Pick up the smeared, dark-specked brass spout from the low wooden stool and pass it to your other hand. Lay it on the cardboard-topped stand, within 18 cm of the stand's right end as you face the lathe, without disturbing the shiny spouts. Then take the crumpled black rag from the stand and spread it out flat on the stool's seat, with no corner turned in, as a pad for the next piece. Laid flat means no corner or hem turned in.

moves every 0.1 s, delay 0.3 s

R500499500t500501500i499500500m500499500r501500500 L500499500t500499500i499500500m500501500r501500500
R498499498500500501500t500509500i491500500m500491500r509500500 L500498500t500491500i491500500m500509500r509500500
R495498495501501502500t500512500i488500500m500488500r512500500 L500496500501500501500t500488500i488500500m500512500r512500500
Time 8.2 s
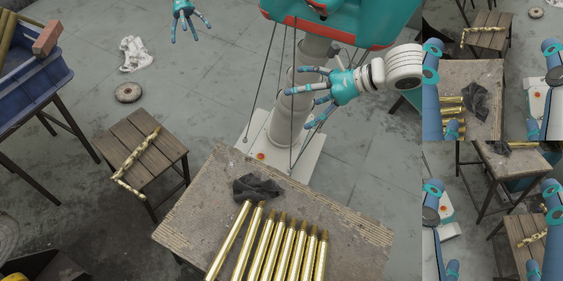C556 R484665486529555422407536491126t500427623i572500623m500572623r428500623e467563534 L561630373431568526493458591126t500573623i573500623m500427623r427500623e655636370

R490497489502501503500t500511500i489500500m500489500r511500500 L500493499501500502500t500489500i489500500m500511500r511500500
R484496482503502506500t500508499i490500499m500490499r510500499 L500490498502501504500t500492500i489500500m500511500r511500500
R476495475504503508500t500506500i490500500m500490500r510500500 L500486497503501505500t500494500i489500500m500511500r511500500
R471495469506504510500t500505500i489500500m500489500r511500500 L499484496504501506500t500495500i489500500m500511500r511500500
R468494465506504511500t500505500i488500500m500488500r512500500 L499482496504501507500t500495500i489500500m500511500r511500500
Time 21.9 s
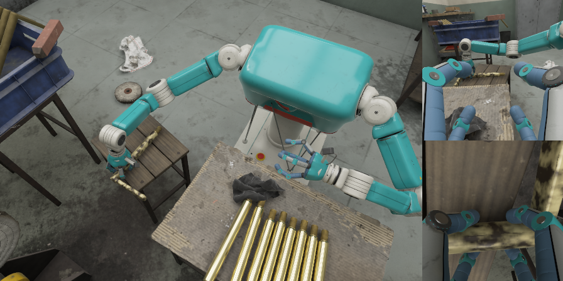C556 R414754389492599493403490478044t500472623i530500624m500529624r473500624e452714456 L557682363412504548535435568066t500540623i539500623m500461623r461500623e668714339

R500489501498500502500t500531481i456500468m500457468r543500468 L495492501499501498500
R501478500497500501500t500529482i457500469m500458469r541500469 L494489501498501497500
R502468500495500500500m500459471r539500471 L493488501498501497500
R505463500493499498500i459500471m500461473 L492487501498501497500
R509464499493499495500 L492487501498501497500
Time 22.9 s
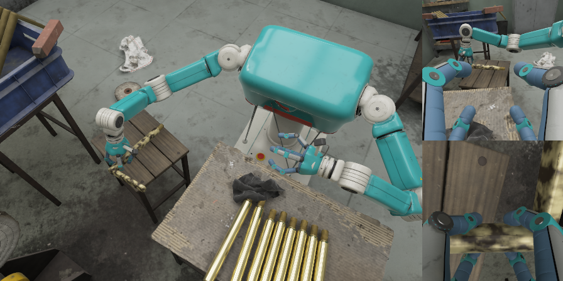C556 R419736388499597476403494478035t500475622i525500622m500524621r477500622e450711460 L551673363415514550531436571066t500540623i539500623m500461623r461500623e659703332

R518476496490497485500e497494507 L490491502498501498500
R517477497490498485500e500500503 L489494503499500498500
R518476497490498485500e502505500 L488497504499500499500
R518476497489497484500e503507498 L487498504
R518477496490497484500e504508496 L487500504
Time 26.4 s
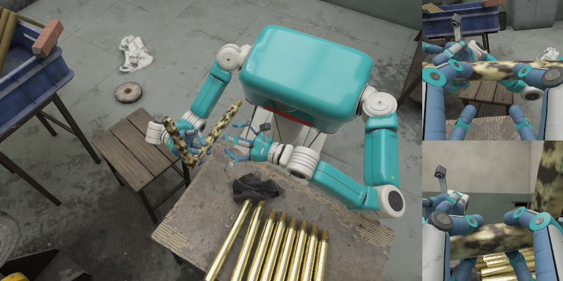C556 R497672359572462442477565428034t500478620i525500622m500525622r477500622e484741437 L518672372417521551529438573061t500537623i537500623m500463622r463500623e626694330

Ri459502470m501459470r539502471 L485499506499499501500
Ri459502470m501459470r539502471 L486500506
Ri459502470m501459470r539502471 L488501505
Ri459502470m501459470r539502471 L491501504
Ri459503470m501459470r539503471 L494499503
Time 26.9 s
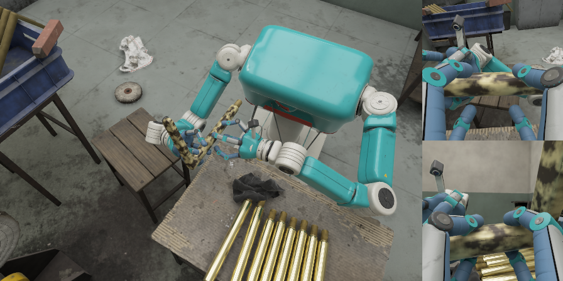C556 R497672359572462442477565428034t500478620i525500622m500525622r477500622e484741437 L510672374415521549528440575062t500538623i538500623m500462623r462500623e619692332

Ri459503470m501459470r539503471 L497498502
Ri459503470m501459470r539503471
Ri459503470r539503471
Ri459503470r539503471
Ri459503470r539503471
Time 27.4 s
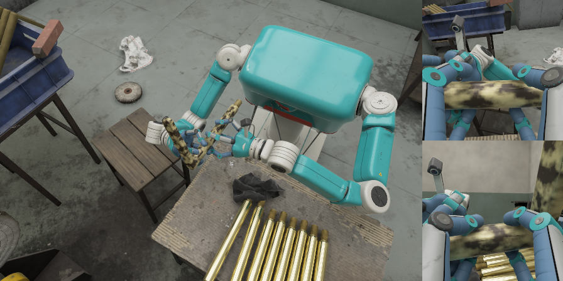C556 R497672359572462442477565428034t500478620i525500622m500525622r477500622e484741437 L506673375415521549528440575062t500538623i538500623m500462623r462500623e615692333

Rt500524487i459503470m501458469r539503471
Ri459503470m501458469r539503471 Lm500500501
Ri459503470m501458469r539503471
Ri459503470r539503471
Ri459503470m501459469r539503471 Lm500499500
R501496501502500499500i459503470m501459469r539503471
Rt500523487i459503470m501458469r539503471
Ri459503470m501458469r539503471 L500498500t500495500i495500500m500505500r505500500
Ri459503470m501458469r539503471 L499497498m500505500
Ri459503470m501459469r539504471 L498497497t500495500m500505500
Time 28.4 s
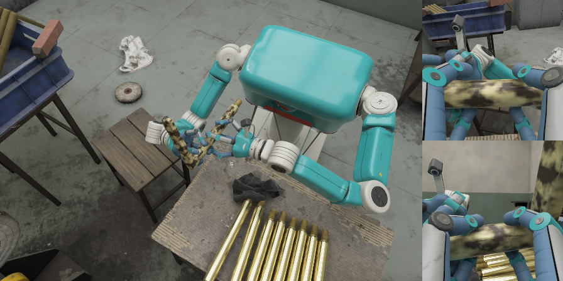C556 R497672359572462442477566428034t500478620i525500622m500525622r477500622e484741437 L506673375415521549528440575061t500538623i538500623m500463623r462500623e615692333

R501497500i459504470m501458469r539504471 Lt500495500i495500500m500505500r505500500
Ri459504470m501458468r539504470 Lt500495500i496500500m500505500r504500500
Ri459504470m501458468r539504470 Lt500495500i496500500m500505500r504500500
Ri459504470m501458468r539504470 Lt500500499i496500500m500501500r504500500
Rt500523488i459504471r539504471 Li496500500r504500500
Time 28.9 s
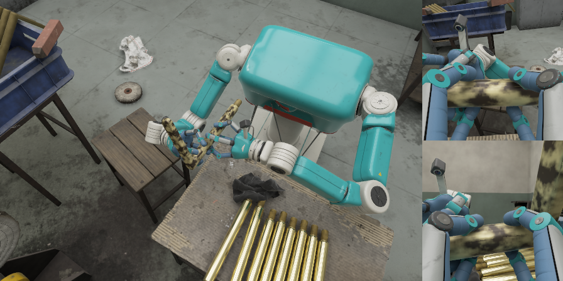C556 R497672359572462442477566428034t500478620i525500622m500525622r477500622e484741437 L505673374415521548528439575048t500531623i532500623m500470623r468500623e615692333

Ri459504471r539504471 Li501500500r504500500
Ri459504470m501458469r539504471 Li499500500m500501499r500500501
Ri459504470m501458469r539504471 Lt500489497i484500495m500517494r514500495
R501498501500500500500t500514493i472502485m501471484r527502485 Lt500476490i467500483m500533483r531500483
Rt500503499i494501498m500494498r505501498 Lt500467482i457500469m500543469r542500469
Rt500499500i501500500m500501500r499500500 Lt500470483i459500470m500542470r540500471
Rt500498500i502500500m500502500r498500500
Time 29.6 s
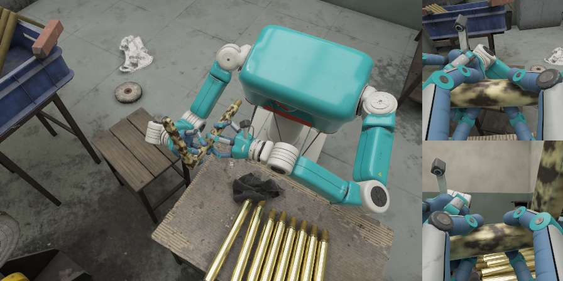C556 R497672359572462442477565428034t500477620i525500622m500525622r477500622e484741437 L505673374415521548528439575043t500529622i528500623m500473623r474500623e615692333

Rt500497500i502500500m500502499r498500499 Li460500471m500540471
Rt500494501i506500501m500506500r492500500
Rt500488502i510500501m500511500r487500500
Rt500491502i510500501m500512500r485500501
Rt500494501i506500500m500506500r484500501 L500495499
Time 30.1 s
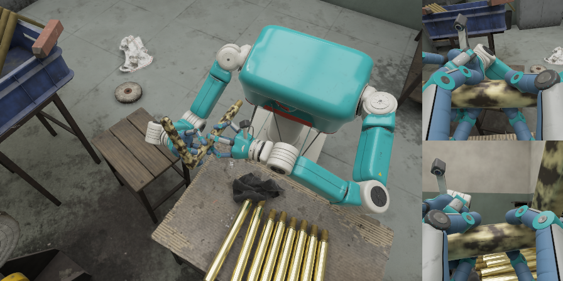C556 R497672359572462442477565428042t500474621i529500622m500528623r474500622e484741437 L505673374415521548528439575039t500527622i526500622m500475622r476500622e615692333

Rr484500501
Ri504500500m500499500r483500501
Rr482500501
Ri505500501r481500501
Ri506500501r481500501
Rt500499500r480500500
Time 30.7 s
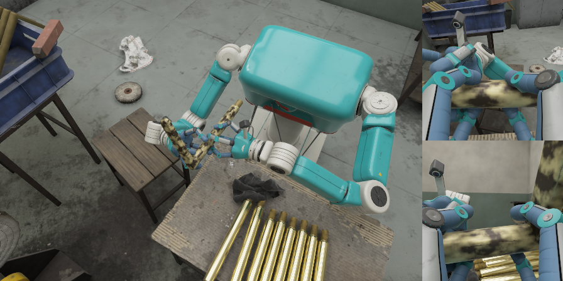C556 R496671359572462442476565428062t500463623i535500623m500538623r468500622e484741437 L505674374415522549527439574039t500527622i526500622m500475622r476500622e615692333

R502500503i506500500r480500500 L500494499499500502500
R500502505i506500500r479500499
R495504508i507500500
R489508512501499500500r481500499
R484511517i501500500r487500500e499506512
R478513522500501500500i497500500r492500501
R474515527500502500500r507500501 L501496500499500500500
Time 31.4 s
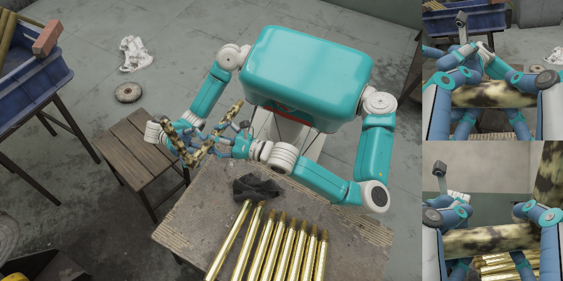C556 R495672361572462442477565428063t500462623i540500623m500538623r458500623e483741438 L506674374415522548526439574039t500527622i526500622m500475622r476500622e615692333

R471516531500503500500i497500500r514500501 L501500497498499497500
R470515534500503500500r514500500 L501503493497498493500
R470515536500504500500 L502507489496497490500i460500471m501540472r538500473
R470516537500504500500 L503511486495496487500
R470516537500504501500r502500500 L502512485495495485500
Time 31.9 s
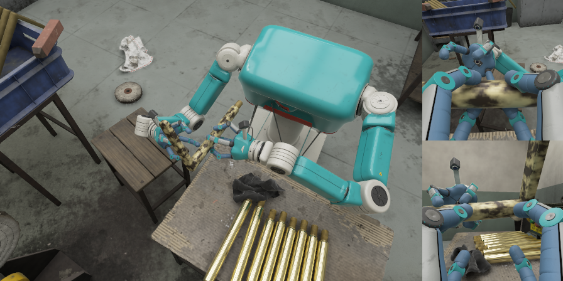C556 R482680373571462440475565429063t500462623i539500623m500538623r453500623e481745449 L505674373415524547525439575039t500527622i526500622m500475622r476500622e615691333

R470515535500504501500 L502512484494495485500
R472514533500504500500e498502520 L503512484494495485500
R476512530500503500500 L503513483494495485500
R482508523500502500500 L502512484494495485500
R488505514 L501512484494495485500
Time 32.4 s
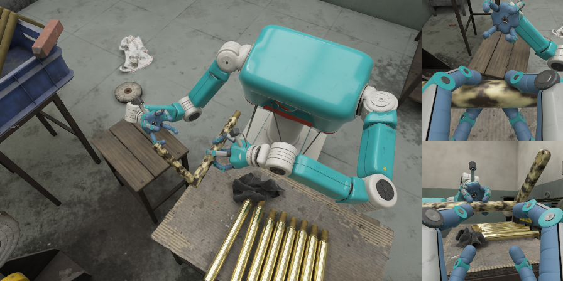C556 R465690393566463435469565431063t500462623i538500623m500538623r462500623e479748465 L506683365422549538503442582039t500527622i526500622m500475622r476500622e614682332

R495501507 L502512484494495485500
L502513484494495485500
L502513484494496485500
L502513483494496485500
L503516483494496485500
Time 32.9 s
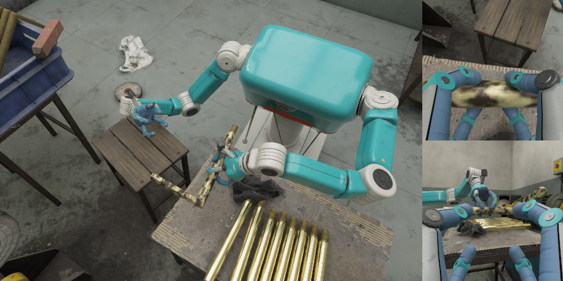C556 R456695403564463433467566432063t500462623i538500623m500538623r462500623e478748471 L507692355438575525479454586039t500527622i526500622m500475622r476500621e609673335

L503519484494497486500m501540472
L504522485495498487500m501540472
L504520488496499490500m501540472
L503516492497500494500i459499470m501540472
L502511496498500497500m501540472
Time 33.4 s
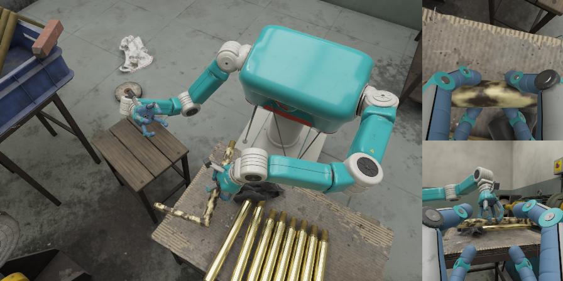C556 R456695403564463433467566432063t500462623i538500623m500538623r462500623e478748471 L508704346462592512461472588039t500527622i526500622m500475622r476500621e600669341

L501507499m501540472
L501504500m502540472r538499473
L501501500i460499471m502540473r538499473
L501500501i460499471m502540473
Li459499470m502540472
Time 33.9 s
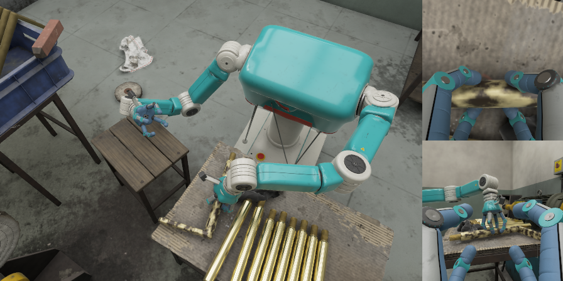C556 R456695403564463433467566432063t500462623i538500623m500538623r462500623e478748471 L510714341473596508458481589039t500527622i526500622m500475622r476500622e596671343

R500499501500501500500 Lm502540472r538499473
Li460499471m502540472r538499473
Li460499471m502540472r538499473
Li460499471m502540472r538499473
Li460499471m502540472r538499473
